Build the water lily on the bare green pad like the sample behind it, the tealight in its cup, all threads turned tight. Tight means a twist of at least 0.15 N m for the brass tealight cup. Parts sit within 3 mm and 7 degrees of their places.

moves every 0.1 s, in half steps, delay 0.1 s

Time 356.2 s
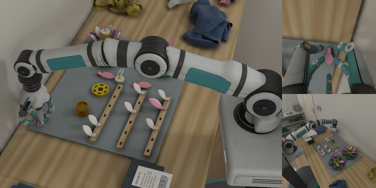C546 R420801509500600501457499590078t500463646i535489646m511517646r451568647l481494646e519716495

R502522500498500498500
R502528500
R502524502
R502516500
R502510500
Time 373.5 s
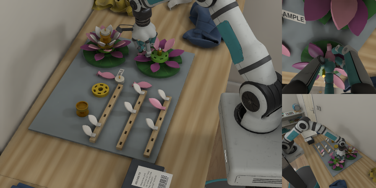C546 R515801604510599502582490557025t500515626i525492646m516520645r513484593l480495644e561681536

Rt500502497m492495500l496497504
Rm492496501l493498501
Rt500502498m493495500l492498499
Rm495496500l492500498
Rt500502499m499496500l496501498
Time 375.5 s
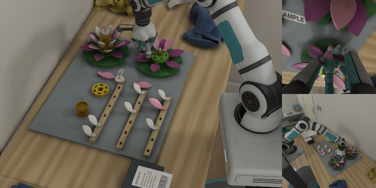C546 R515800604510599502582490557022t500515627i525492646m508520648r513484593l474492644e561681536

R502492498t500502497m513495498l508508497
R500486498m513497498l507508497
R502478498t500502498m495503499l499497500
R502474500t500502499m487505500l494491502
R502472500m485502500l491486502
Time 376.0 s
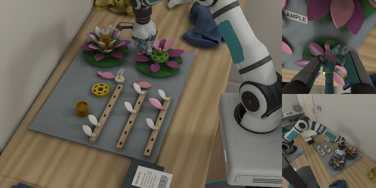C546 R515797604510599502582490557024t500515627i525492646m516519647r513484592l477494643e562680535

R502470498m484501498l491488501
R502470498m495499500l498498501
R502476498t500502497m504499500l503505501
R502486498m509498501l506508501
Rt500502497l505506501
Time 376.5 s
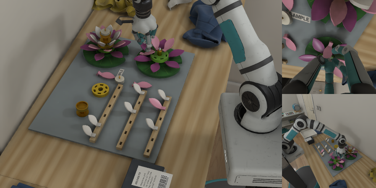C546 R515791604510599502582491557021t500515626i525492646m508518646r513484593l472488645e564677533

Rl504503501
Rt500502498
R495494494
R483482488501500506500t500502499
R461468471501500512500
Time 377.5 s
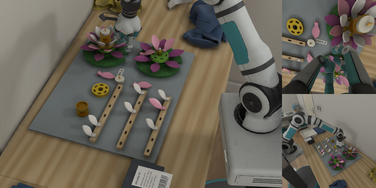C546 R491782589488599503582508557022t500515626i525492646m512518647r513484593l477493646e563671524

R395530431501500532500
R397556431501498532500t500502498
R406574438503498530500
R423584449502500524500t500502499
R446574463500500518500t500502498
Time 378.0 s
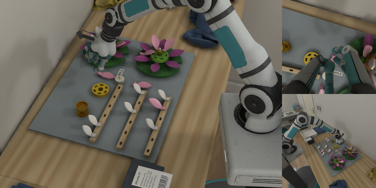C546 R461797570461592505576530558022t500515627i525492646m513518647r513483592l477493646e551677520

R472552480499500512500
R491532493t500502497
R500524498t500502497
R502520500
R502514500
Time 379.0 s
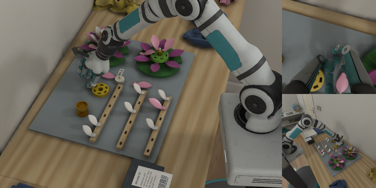C546 R457809567456590504574534558022t500514627i525492646m513518647r513483592l477492646e546683522

Rl499500501
Rt500502497m504504500l495499500
Rt500502497m504505500l491497500
Rl492498499
Rm502503500l492498499
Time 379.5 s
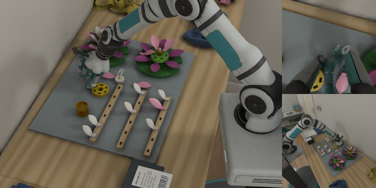C546 R457809567456590504574534558025t500515626i525492646m515521647r513484593l474491646e546683522

Rt500502498l490498500
Rt500502499l491498501
Rl494499503
Rt500502498l502502502
Rl508503501
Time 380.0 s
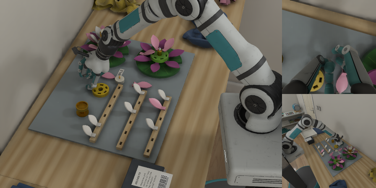C546 R457809567456590504574534558027t500515627i525492646m517523647r513484593l468489645e546683522

Rt500502497l508503501
Rt500502497l508503501
Rl506503501
Rl502503501
Rt500502498l498502500
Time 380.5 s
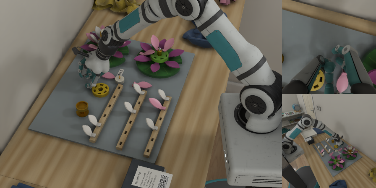C546 R457809567456590504574534558027t500515626i525492646m517523647r513483592l476491647e546683522

R506490501502498500500t500502499l492501499
R516478503504494498500l491501499
R531452509511478493500l492498499
R546432518521456488500l499498500
R557430529528432481500
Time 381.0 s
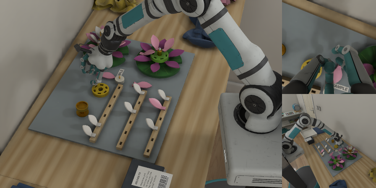C546 R463800569460591504564525573027t500515627i525492646m517523647r513484593l468491646e552677520

R568446536532414475500t500502497l503499500
R572468542529404471500t500502497l502500500
R572486544528400471500
R570496544524398472500
R572500542519396470500t500502498
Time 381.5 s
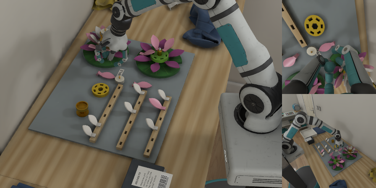C546 R483792580480598503483494598027t500515626i525492646m517523647r513483592l471491646e558673523

R572500542513396471500t500502499
R572500542507398471500
R572498542504396474500t500502498
R572498540499396472500
R572498542495396472500t500502497
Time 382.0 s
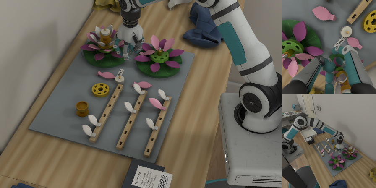C546 R503792592504600502408503539027t500515626i525492646m517523647r513484593l471491646e560676528

R570500540489396473500t500502497
R566498536486406475500
R557498531486420479500
R540498522489444485500t500502498
R521498510493470491500t500502499
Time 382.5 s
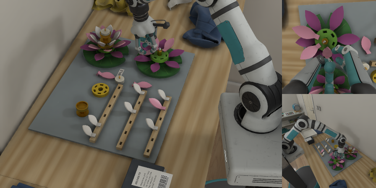C546 R519792601523597501409522464027t500515626i525492646m517523647r513483592l471491646e561679533

R508498503498486496500
hold
hold
Rt500502497i506498500
Rt500502497i511497501
Ri512496501
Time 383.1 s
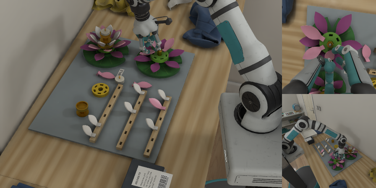C546 R520792602525597501414523455027t500515626i526492646m517523647r513484593l471491646e561680534

Ri513496502
R502498498t500502498i513496501
Rt500502499i513496500
Ri512496499
Rt500502498i512496499
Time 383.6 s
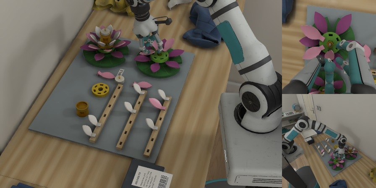C546 R520792602525597502414523455027t500515627i546485648m517523647r513483592l471491646e561680534

Ri510496499
Rt500502497
Rt500502497
hold
R502500498i501500500
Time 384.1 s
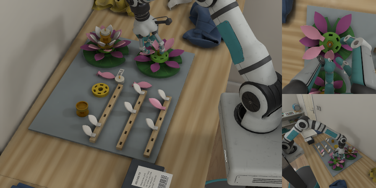C546 R520792602525597502414523455027t500515626i557481647m517523647r513483593l471491646e561680534

R504508498502502500500
R504518496t500502499
R504522496502502502500
R502522498
R502516500
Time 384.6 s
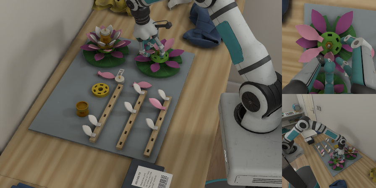C546 R520797602525597502413523457027t500514628i558481647m517523647r513483592l471491646e560681534

R502512500
R502506498
R502502498
hold
hold
hold
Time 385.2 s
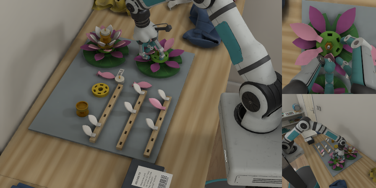C546 R520799602525597502413523457027t500515627i558481647m517523647r513483592l471491646e559682535

Rm496495500l508502501
hold
Rt500502497l507502500
Rl504502499
hold
hold
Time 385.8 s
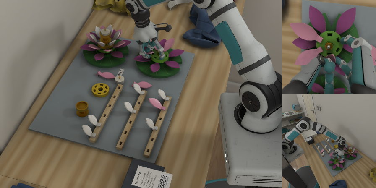C546 R520800602525597502413523457023t500515626i558481647m513518647r513483592l478493647e559682535

hold
hold
hold
Rm498497500l504501500
hold
Rt500502497m498497500
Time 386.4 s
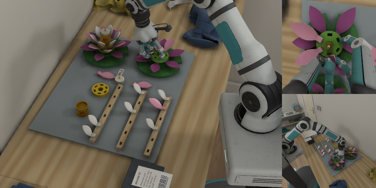C546 R520799602525597502413523457022t500515626i558481647m512517647r513483592l480494647e559682535

Rt500502497
hold
hold
Rt500502499
hold
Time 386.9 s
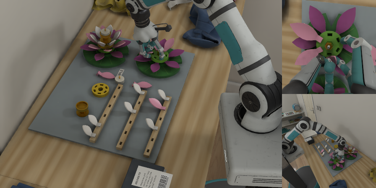C546 R520799602525597502413523457021t500515625i558481647m511515647r513483592l482494647e559682535

Rt500502499
Rt500504495m499499499
Rt500506491m498498499
Rt500506490
Rm497497498
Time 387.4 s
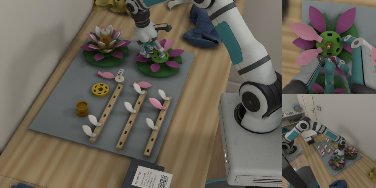C546 R520799602525597502413523457021t500516624i558481647m511515647r513484592l482494647e560682535

Rt500502497m498498499
Rt500501499m499499499
Rm501500500
R502496498t500503495m502500501
R502492498t500505491m503501501
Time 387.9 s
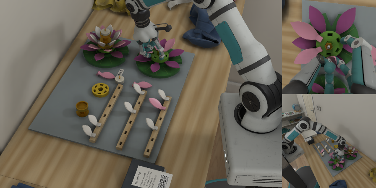C546 R520799602525597503413523457020t500516623i558481647m510514646r513483591l482494647e560682535

R502486498t500505493
R502480498t500502500
R502474500t500501503m499500500
R502470500
R502464498t500502499
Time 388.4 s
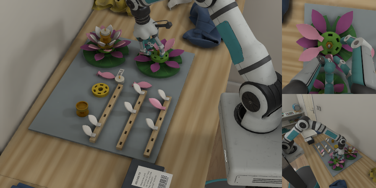C546 R520795602525597503413523457021t500515625i558481647m512515647r513483592l482494647e560680534

R502462498
R502468498
hold
hold
Rt500501499
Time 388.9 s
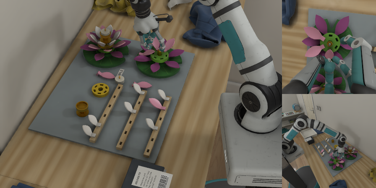C546 R521788602525597503413523457021t500515626i558481647m511515647r513483592l482494647e562678532

hold
Rm505507499r497502512l492497500
Rt500502498r496505515
Rt500502497m505507500r496505515l491497500
Rt500503496r495506515
Rt500503496r495506515
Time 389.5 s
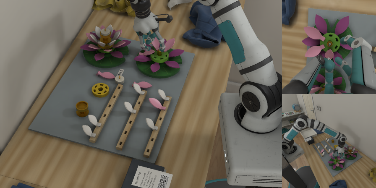C546 R520788602525597502413523457024t500514627i558481647m516522646r512485600l474491646e562678532

Rl499500500
Rt500503497r494507515
Rt500503497m500501500
Rr494507515
hold
Rr494507515
Rt500504494
Rr494507514
Rr498501508
Rr494507514
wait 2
Rt500504495
Rt500504496
hold
Rr494507514
Rr494507514
Rt500505494r494507514
Rt500505493
Rr493507514
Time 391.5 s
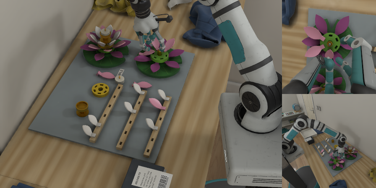C546 R520788602525597502413523457023t500513629i558481647m517523647r511487605l473491647e562678532

hold
Rr498501507
Rt500504494r493507514
Rt500504495
Rr494507514
Rr494507514
Rt500505495
hold
Rt500505495
Rt500505493r493507514
Rr493507514
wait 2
R500512502494504501500
R499526506488506501500
R500532504t500505494
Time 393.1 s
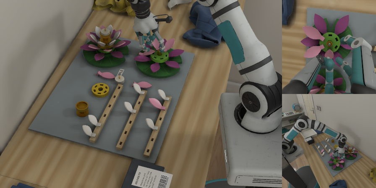C546 R520791602524597498412521458022t500512629i558481647m517523647r511487606l473491647e561681535

R502530500498502500500
R502526498t500505495
R502520498
R502514498t500505495
R502510498
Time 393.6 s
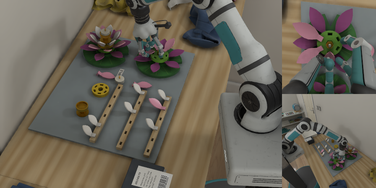C546 R520798603525597496411521458022t500512631i558481647m517523647r511487606l473491647e560684537

Rt500505494
R502502500t500505493r493507514
hold
R502498498
Rt500505493
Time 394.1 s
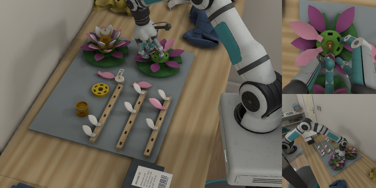C546 R520800603524597496411521458022t500513629i558481647m517523647r510488607l473491647e559685538

hold
Rt500505494
R500498498498506502500
R500496496496512502500t500505494
R502496496496510500500t500505494
Rt500505495
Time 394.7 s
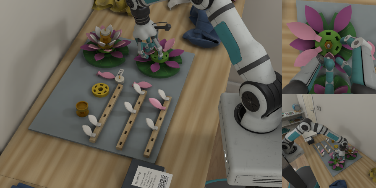C546 R520799602523597493409519463022t500512630i558481647m517523647r510488607l473491647e559685538

Rt500505495
hold
Rt500505494m498497500l506502500
Rt500505493r493507514
Rm498497500
Rl504501500
Rt500505493m497497499l505502499
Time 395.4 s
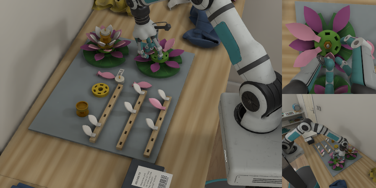C546 R520799602524597493409519463020t500513629i558481647m516521647r510488607l477492647e559686538

Rm496495499l506503498
Rm496494498l507504497
Rt500505494m495494498l507504497
Rm494494496l507505496
Rt500505495
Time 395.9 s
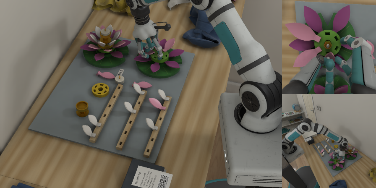C546 R520799602523597493409519463019t500512630i558481647m515520647r510488607l479493647e559686538

hold
hold
R502494498
R502490498
R502484500
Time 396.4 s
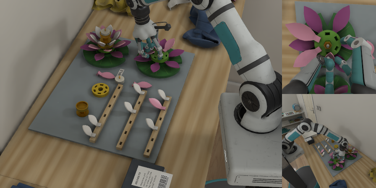C546 R520799602524597493409519463018t500512630i558481647m515519647r510489607l480493646e559685538

R502478500
R502468498
R502464498
R502476498
hold
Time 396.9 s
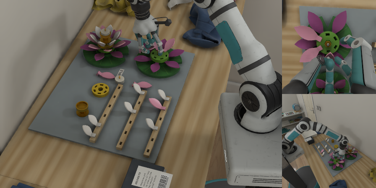C546 R520793602523597493409519463018t500512630i558481647m514519646r510489607l480494646e561683537

hold
R511486485498498504500
R523472466495494511500
R543458438490486521500
R558456414487482529500
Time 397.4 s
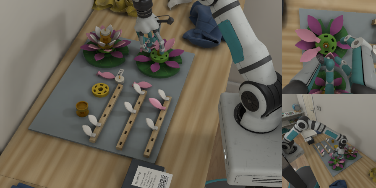C546 R523789597518598491409513460018t500512631i558481647m514519646r510489607l480494646e567674531

R569472401485480534500
R571500395485478535500
R569534395485478537500
R565558404489480535500
R552574427492484527500
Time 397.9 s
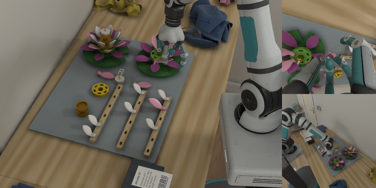C546 R540789570488597479421478443018t500512630i558481647m514519646r510489608l480494646e585659517

R534578451495488516500
R516562474497494508500
R505538491
R502526498
R500522500
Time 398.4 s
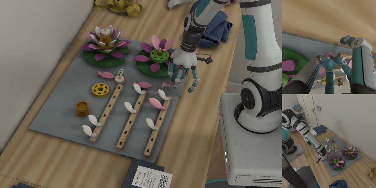C546 R546805560479595475428468439018t500512631i558481647m514519646r510489608l480494646e584662524

R500516500
R500508500
hold
hold
hold
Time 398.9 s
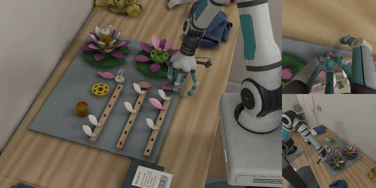C546 R546808560479595475428468439018t500512630i558481647m514519646r510489608l480494646e583664526

Rt500505493m506508500r493507514l492497499
Rm505507499
hold
Rm502504500l493498501
Rt500505494m500501501l497499501
Rm499500501
